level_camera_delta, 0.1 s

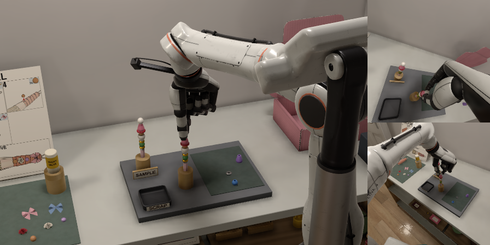R -18 825 1318, -4 99 -16, 21 16 96, 0, tips 21 52 176, 22 83 178, 10 64 89, -15 61 79, -31 60 72. Camera 1016, -1 52 85, 100 3 0

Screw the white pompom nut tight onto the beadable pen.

R500500501500545498499t502515495i502486496m500500500r500500500l501499500
